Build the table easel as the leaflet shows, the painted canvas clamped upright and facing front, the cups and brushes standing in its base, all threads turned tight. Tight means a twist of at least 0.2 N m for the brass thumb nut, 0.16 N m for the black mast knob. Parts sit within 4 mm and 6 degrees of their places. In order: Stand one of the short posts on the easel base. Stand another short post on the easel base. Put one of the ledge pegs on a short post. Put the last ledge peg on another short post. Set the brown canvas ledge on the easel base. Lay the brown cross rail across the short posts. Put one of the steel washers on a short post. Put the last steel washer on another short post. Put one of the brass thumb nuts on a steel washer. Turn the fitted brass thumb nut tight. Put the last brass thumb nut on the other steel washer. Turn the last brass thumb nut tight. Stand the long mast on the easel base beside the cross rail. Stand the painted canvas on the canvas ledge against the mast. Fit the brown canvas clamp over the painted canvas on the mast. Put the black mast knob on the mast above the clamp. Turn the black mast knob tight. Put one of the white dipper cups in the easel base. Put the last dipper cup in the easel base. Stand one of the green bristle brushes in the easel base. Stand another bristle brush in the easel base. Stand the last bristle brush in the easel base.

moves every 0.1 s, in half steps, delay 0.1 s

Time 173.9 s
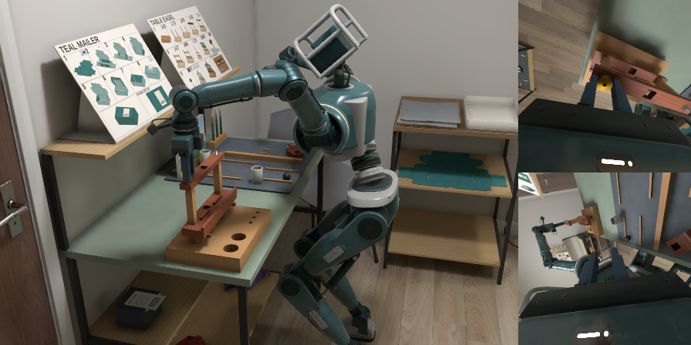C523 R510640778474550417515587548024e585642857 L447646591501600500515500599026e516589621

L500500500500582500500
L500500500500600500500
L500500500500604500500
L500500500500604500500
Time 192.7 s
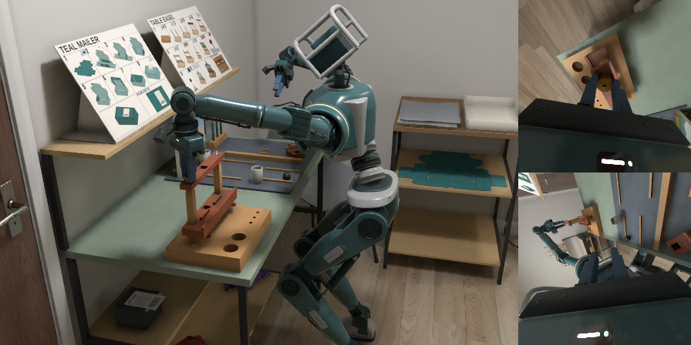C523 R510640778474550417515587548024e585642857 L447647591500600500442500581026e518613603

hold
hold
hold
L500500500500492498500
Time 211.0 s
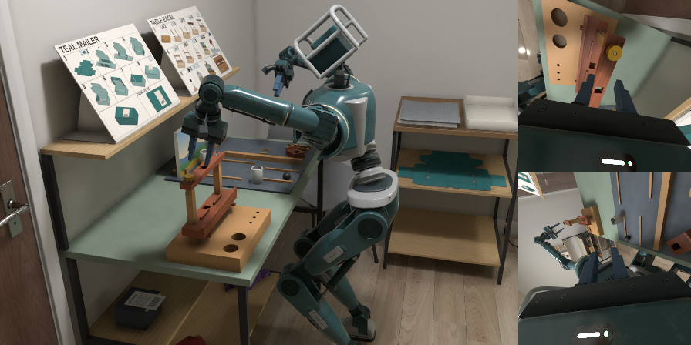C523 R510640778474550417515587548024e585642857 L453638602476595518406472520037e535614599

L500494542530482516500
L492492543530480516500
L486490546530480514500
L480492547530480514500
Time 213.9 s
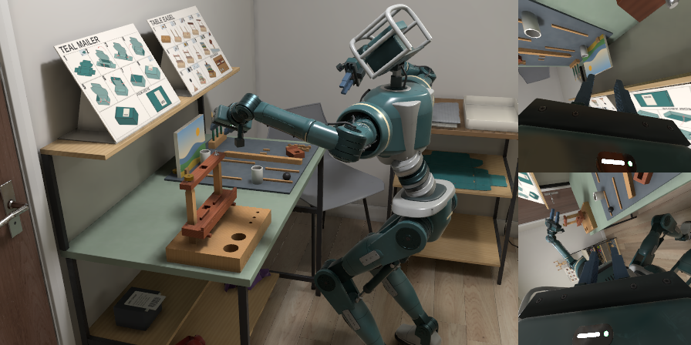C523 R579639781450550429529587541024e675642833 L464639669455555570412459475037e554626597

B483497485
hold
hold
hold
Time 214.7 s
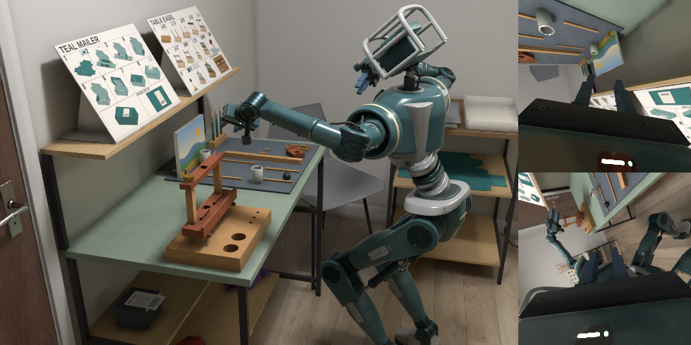C523 R591640780446550432531587539024e689642827 L469639673458555573411459480037e555626597

L487536524509494495500
L472572546521486491500
L463588559527484488500
L465584559525484489500
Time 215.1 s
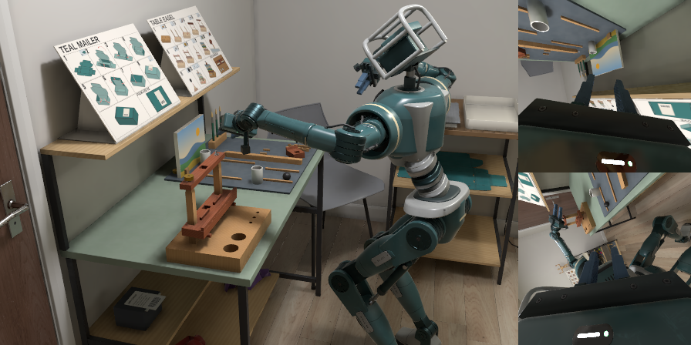C523 R591640780446550432531587539024e689642826 L466648680456550575411465471037e553627597

L464582561524486487500
L460582562522486487500
L450576561520484485500
L441570558516484484500
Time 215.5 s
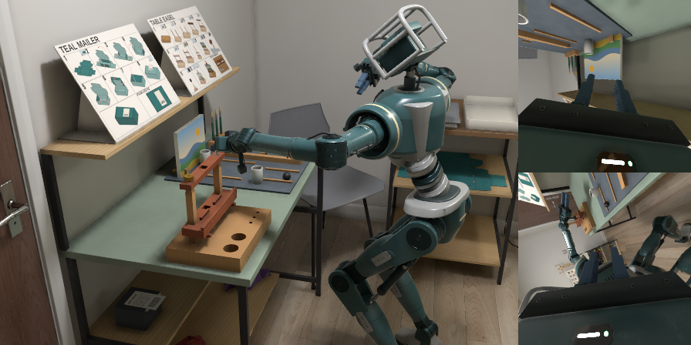C523 R591640779446550432531587540024e689642826 L458666693453541578412480457037e543634601

L425562546512480484500
L413556532508474483500
L406550522506470483500
L406546518502466486500
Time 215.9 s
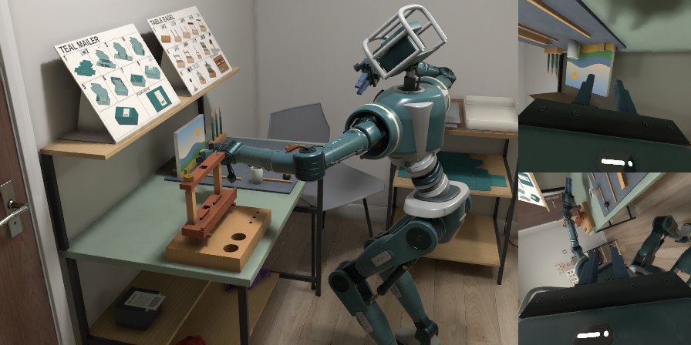C523 R591640779446550432531587540024e689642826 L442679702446541573418495443037e529646611

L410542518498464486500
L414538519498464486500
L416534523496462488500e452528581
L423534524494462489500e457526586
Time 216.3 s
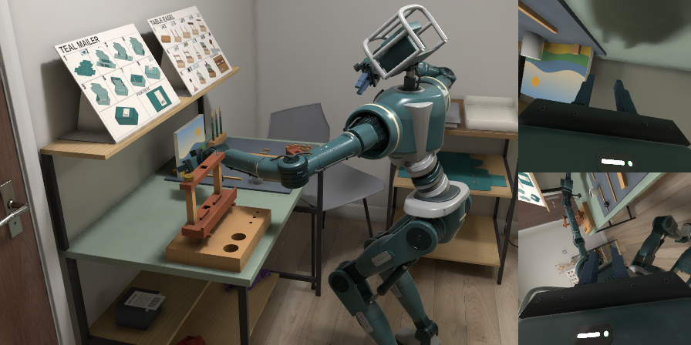C523 R591640780446550432531587540024e689642826 L423688707434548558435502424037e519657625

L429528526495462491500e460524592
L435528525493462491500
L445520523493466493500
L458516520493470495500
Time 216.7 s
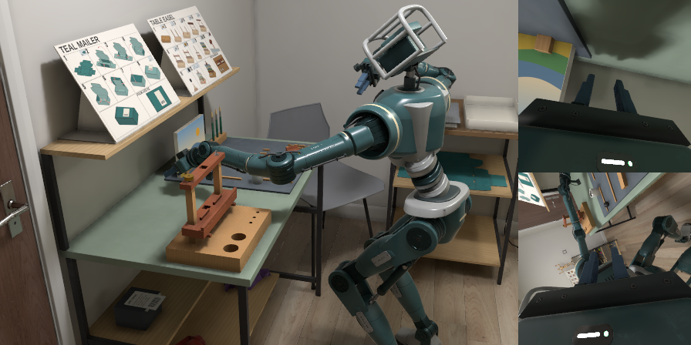C523 R591640780446550432531587540024e689642826 L409694713425555537456502410037e511662644

L473512512496478497500
L483506506498486498500
L490502501498492500500
L494502499
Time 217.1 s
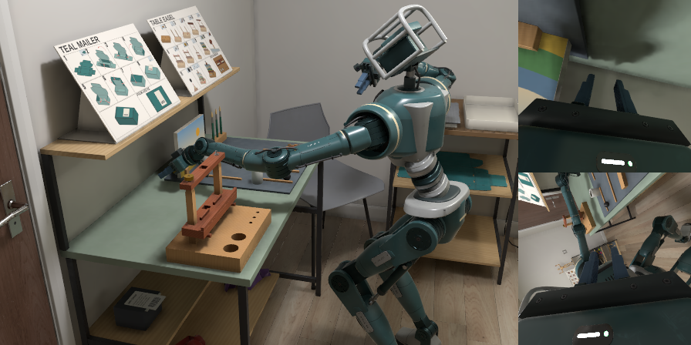C523 R591640780446550432531587540024e689642826 L404696716422557526469500405037e508663657

L498502500500498500500
hold
hold
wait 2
L503500510
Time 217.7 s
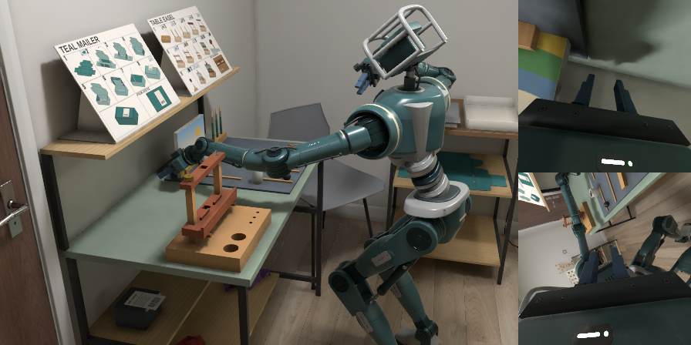C523 R591640780446550432531587539024e689642826 L404697716422557525470500405037e508663659

L505500520
L508500527
L508500527
L508500531498498500500
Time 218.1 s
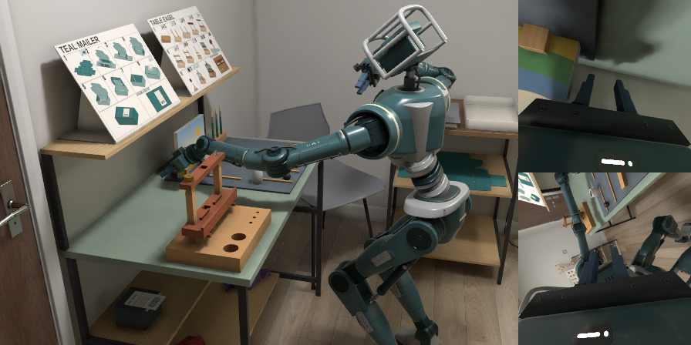C523 R591640780446550432531587539024e689642826 L405697720422557525470500405037e508663660

L508500533
L511500537
L511502537
L511502537
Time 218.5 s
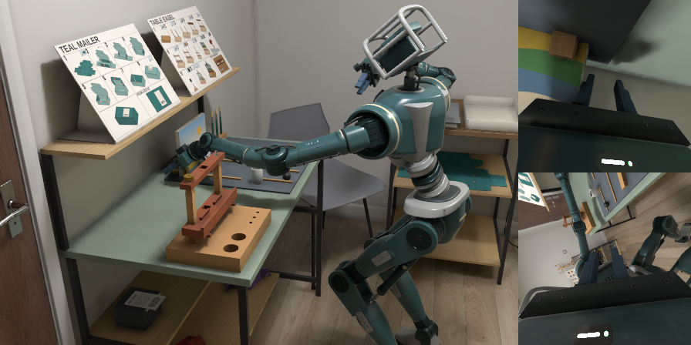C523 R591640779446550432531587539024e689642827 L407697727421557523471499404036e507664665

L511502535498500498500
L511502535
L509502535
L509502535
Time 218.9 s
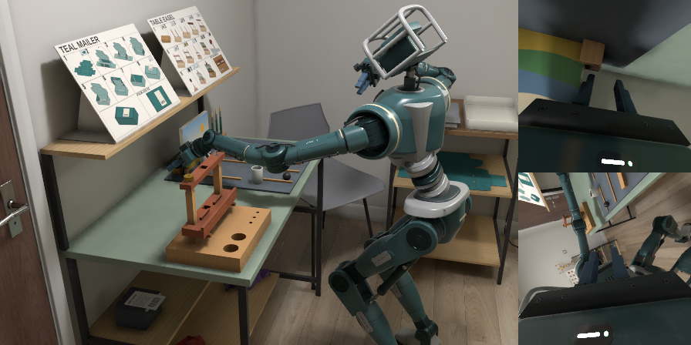C523 R591640779446550432531587540024e689642826 L409697734422558523471499404036e507664670

L508500531
L507500521
L503500510
hold
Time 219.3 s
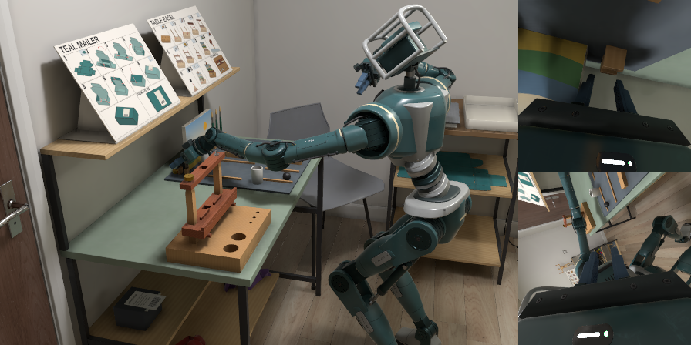C523 R591640780446550432531587539024e689642826 L410697740422558523471499404036e508664675

hold
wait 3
L500510498500498500500
L500518498
L500524498500498500500
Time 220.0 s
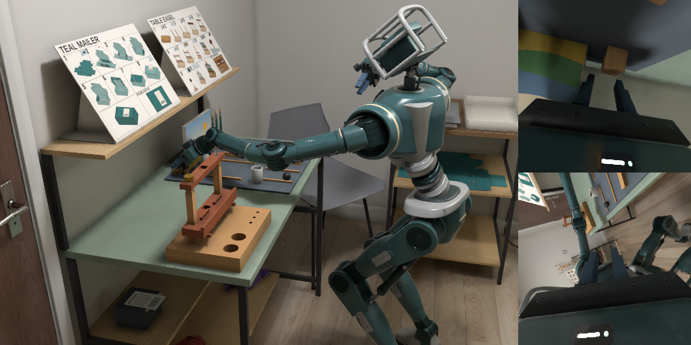C523 R591640779446550432531587539024e689642826 L411698740422558523471499404037e508664675

L498520498
L498520498
L500520500
hold
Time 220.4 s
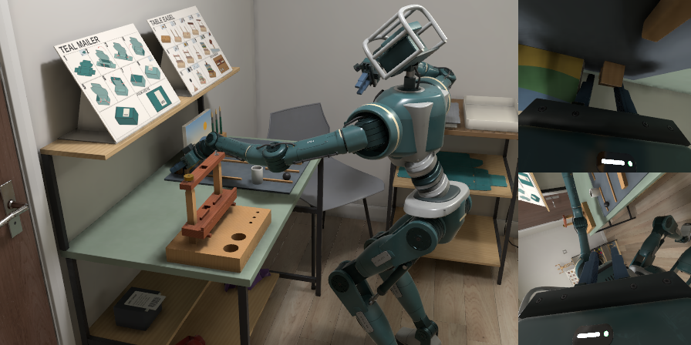C523 R591640780446550432531587539024e689642826 L410702740421558522472499404037e508666676

L500504500
hold
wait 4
L498502498
hold
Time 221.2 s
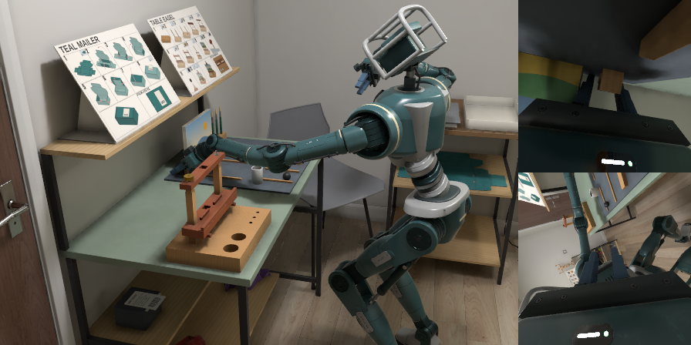C523 R591640780446550432531587539024e689642826 L410704740421558522472499404037e509666677

hold
hold
L500502502500500500464
hold
L500502500
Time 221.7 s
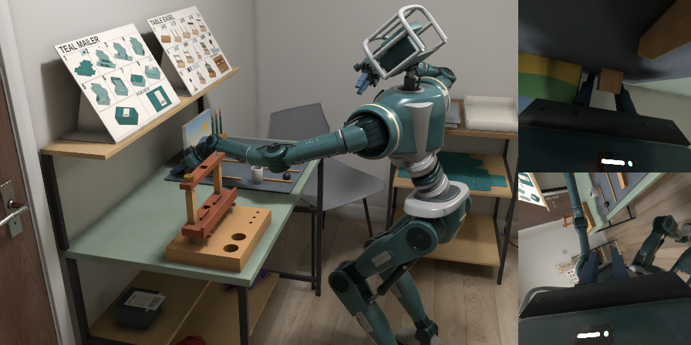C523 R591640779446550432531587539024e689642826 L410704740421558522472499404031e509666677

hold
L500498500
L502492500502500500500
L500482502
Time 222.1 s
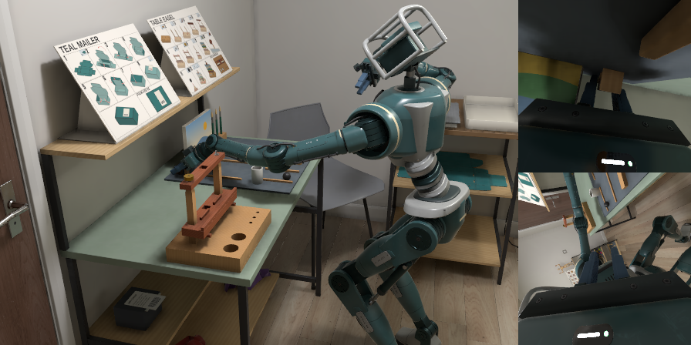C523 R591640780446550432531587539024e689642826 L410703740421558522472499404026e509666677

L500476500
L500472500
L500474500
L500478500
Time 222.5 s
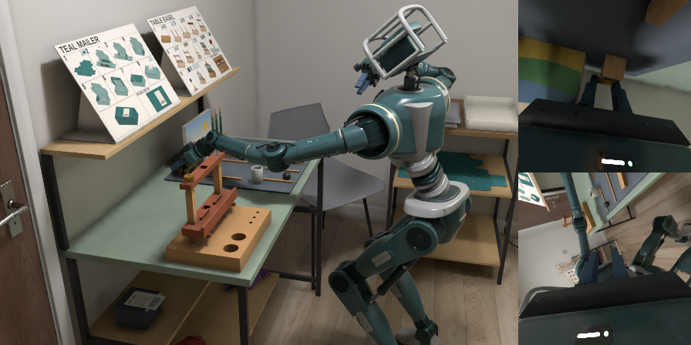C523 R591640780446550432531587539024e689642826 L410699740421557523472500404026e508665676

L500486500
L498494500
hold
hold
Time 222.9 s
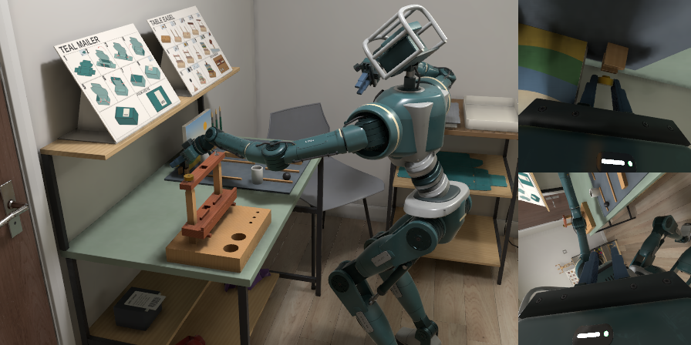C523 R591640780446550432531587539024e689642826 L410696740421557523472500404026e508664675

hold
L526490486500502500500
L553480473
L564476463
L560478464
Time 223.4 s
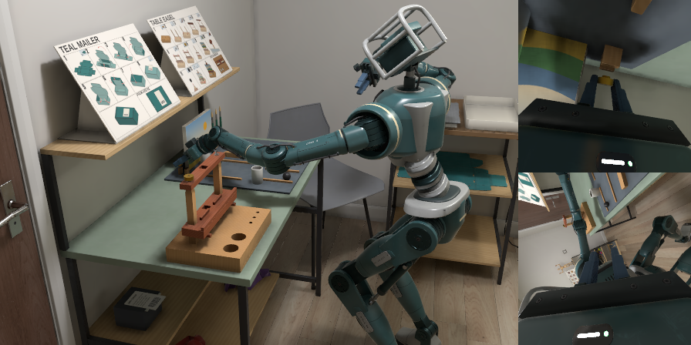C523 R591640780446550432531587539024e689642827 L415694737421557523471500404026e508665667

L551482459502500500500
L542484454506500499500
L538488451508500499500
L537486447508500499500
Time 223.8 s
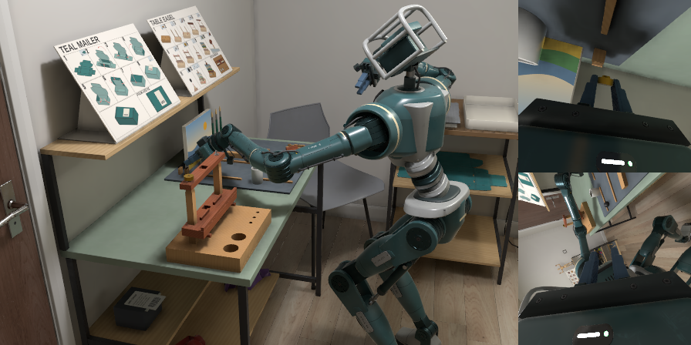C523 R591640780446550432531587539024e689642826 L427690729421556525471502404026e509665652

L539480428512500498500e526474410
L543476412518500500500e540462390
L547474401520498499500e552454386
L550472403518498500500e560440391
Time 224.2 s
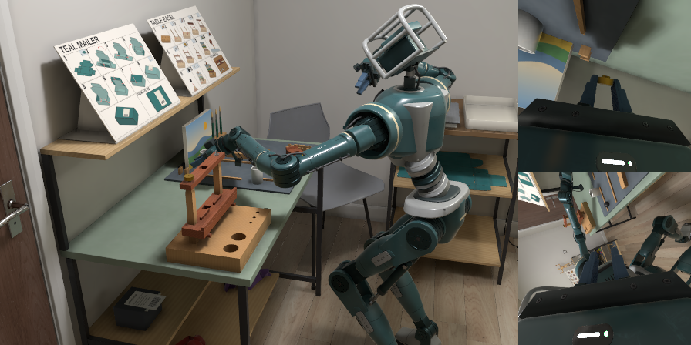C523 R591640780446550432531587539024e689642826 L435686714421554530471511405026e515660632

L550466405516496502500
L550462405514494502500
L550454407512494500500
L549448409510492501500
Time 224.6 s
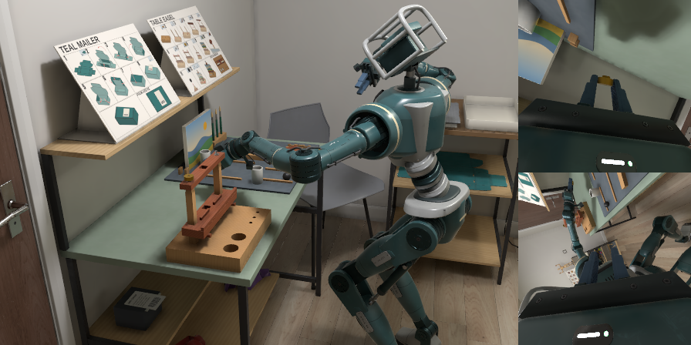C523 R591640779446550432531587539024e689642826 L445679694420549534474522406026e529646611

L547442413508490499500
L544432420503490496500
L538422424501488494500
L535416429497484494500
